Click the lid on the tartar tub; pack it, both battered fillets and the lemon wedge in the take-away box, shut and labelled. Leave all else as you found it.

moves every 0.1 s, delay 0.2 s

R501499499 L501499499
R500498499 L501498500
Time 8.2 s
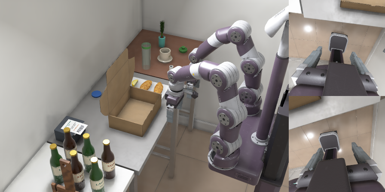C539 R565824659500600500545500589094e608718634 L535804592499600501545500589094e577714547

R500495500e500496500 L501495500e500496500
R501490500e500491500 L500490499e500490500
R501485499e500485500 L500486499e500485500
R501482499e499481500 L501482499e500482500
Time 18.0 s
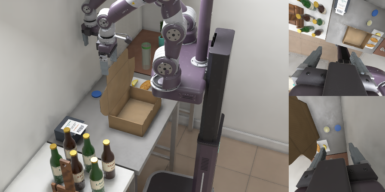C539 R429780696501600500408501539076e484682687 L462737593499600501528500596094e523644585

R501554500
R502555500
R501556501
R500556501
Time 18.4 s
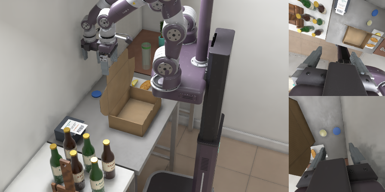C539 R428803696501600500408501539076e477698688 L463736592499600501528499596094e523644585

R501555501
R502551500
R502546500
R502537500
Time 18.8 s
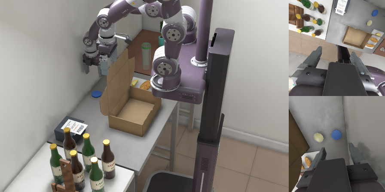C539 R428827696501600500408501539076e473717688 L463736593499600501528499596094e523644585

R501526500
R500513500
hold
hold
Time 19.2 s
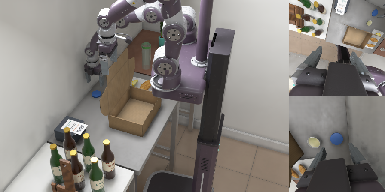C539 R428839696500600500408500539076e473729688 L463736592499600501528499596094e523644585

R501499500
R501501500
R501509500
R501519499
R501527498
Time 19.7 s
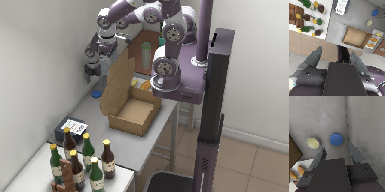C539 R428839696500600500408500539076e473731688 L463736592499600501528499596094e523644585

R500530498
R501528499
R501522499
R501515500
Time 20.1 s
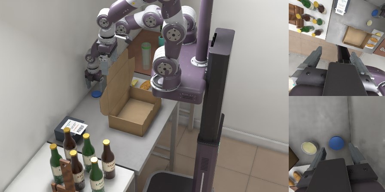C539 R428851696501600500408500539076e475745688 L463736592499600501528499596094e523644585

R501510500
R500507500
R500505500
R501503500
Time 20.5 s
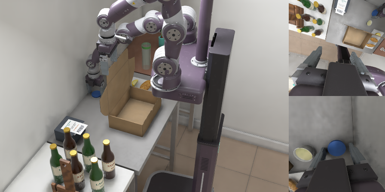C539 R428857696500600500408500539076e477752687 L463736592499600501528499596094e523644585

hold
hold
hold
R503501499500500499493
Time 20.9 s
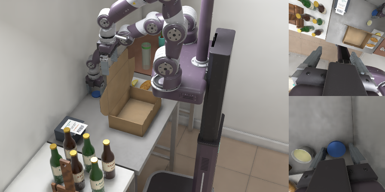C539 R427858696499600500408499539076e477753687 L463736592499600501528499596094e523644585

R503499499
R503498499500500500493
hold
R501499500500500500493
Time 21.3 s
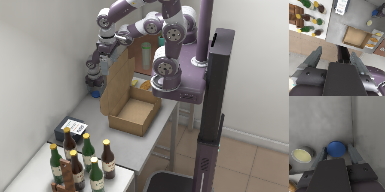C539 R428858696500600500408500539062e477752687 L463736592499600501528499596094e523644585

hold
R501499500500500500493
hold
R501499500
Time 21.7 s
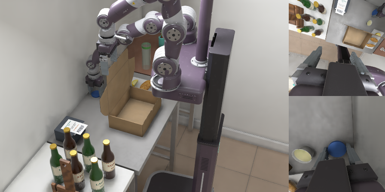C539 R428858695500600500408500539059e477752687 L463736592499600501528499596094e523644585

R501499500500500500504
hold
R501497500
R501489500
R502479500
R506470497
